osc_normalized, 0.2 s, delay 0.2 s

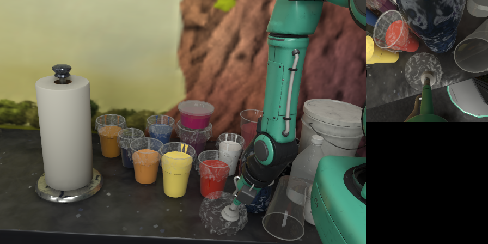R 210 -322 37, 18 -39 -90, -91 28 -30, 0. Camera 363 390 595, -3 -91 -40, -100 0 7

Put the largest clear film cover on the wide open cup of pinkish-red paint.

[0.001, -0.001, 0.053, 0.000, 0.000, 0.000, 1.00]
